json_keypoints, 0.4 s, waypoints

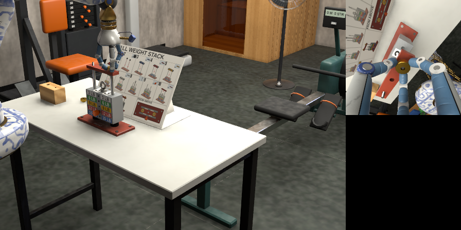R 493 -201 258, 0 0 -100, -100 1 0, 26, tips 0 -22 147, 18 10 147, -17 10 146. Base. Camera -611 -1532 773, 68 62 -39, 67 -74 0
{"arm": {"points": [493.4, -200.5, 378.1, 515.7, -201.0, 258.0, 470.1, -200.5, 258.2], "thumb": [0.0, -22.0, 146.7], "index": [17.7, 10.2, 146.8], "middle": [-17.2, 10.1, 146.1]}, "base": [0.0, 0.0, 0.000]}

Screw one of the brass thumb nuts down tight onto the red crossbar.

{"arm": {"points": [492.9, -200.8, 380.3, 517.5, -189.9, 260.1, 466.1, -211.3, 260.5], "thumb": [0.0, -28.3, 146.6], "index": [24.2, 14.8, 146.8], "middle": [-22.6, 13.7, 146.0]}, "base": [-0.1, -0.6, 0.000]}
